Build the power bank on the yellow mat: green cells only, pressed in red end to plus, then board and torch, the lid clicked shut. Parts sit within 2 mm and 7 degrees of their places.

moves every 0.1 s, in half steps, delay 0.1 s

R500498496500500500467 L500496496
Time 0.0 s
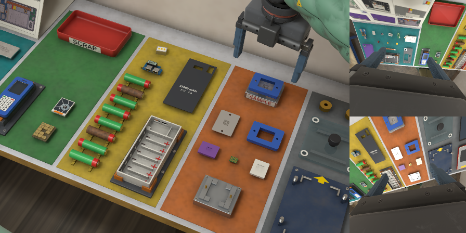C550 R554677432500600500586500449110e618640323 L404662504500600500586500449110e317641419

R490500494
R474502491
R447506486500498500500
R419514479500496500500
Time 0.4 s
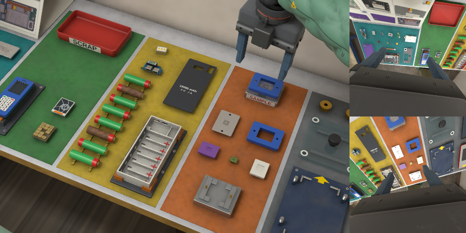C550 R551678431500600500586500449077e618640324 L404662504500600500586500449110e316641419

R399518474500496500500e474494539
R393518472502496500500e470492543
R393518470500496500500e468494547
R395520472500496502500e466496551
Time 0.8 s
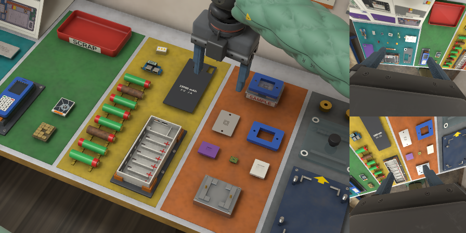C550 R529682426501600500587500451077e614638330 L404662504500600500586500449110e317641419

R397524474500496502500e462496552
R395528472500496502500e458498556
R397532472500494500500e456502558
R401534474e456504558
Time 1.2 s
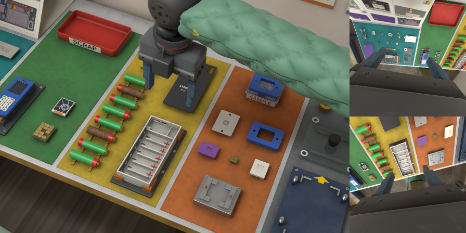C550 R507689420500600500589500454077e606635340 L404662504500600500586500449110e317641419

R399540474500496502500e451506562
R401542472500494502500
R407548474
R413556476500496500500
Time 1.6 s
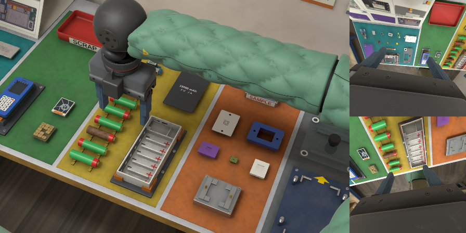C550 R485698415500600500590500457077e596635351 L404662504500600500586500449110e317641419

R425568479500496500500e452526558
R439580481e456532554
R459572486502498502500e470536543
R476552491e483532529
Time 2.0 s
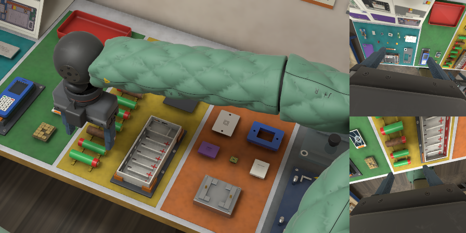C550 R470714412501600500591499459077e585639363 L404662504500600500586500449110e317641419

R490528494
R498508496500500500500
hold
hold
